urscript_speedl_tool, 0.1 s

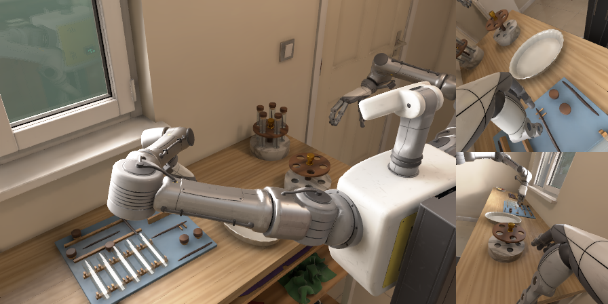R 459 774 1408, -12 93 -35, -97 -18 -16, 104, tips 9 -10 133, 25 112 135, 6 113 135, -11 113 131. L -162 836 1010, -26 95 -19, -81 -32 -49, 19, tips 15 -26 134, 17 -75 136, 7 -47 81, -11 -44 71. Base. Camera 1799, 0 54 84, 100 1 0

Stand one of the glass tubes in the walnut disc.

speedl(in_tool([0.000, 0.000, 0.000, 0.00, 0.00, 0.00]), a=5) # right
rq_move(0) # right
set_thumb([0.000, 0.000, 0.000]) # right
set_index([0.000, 0.000, 0.000]) # right
set_middle([0.000, 0.000, 0.000]) # right
set_ring([0.000, 0.000, 0.000]) # right
speedl(in_tool([-0.025, 0.219, 0.129, -0.18, 0.07, -0.24]), a=5) # left
rq_move(209) # left
set_thumb([0.000, 0.000, 0.000]) # left
set_index([0.000, 0.000, 0.000]) # left
set_middle([0.000, 0.000, 0.000]) # left
set_ring([0.000, 0.000, 0.000]) # left
set_base([0.000, 0.000, 0.00])
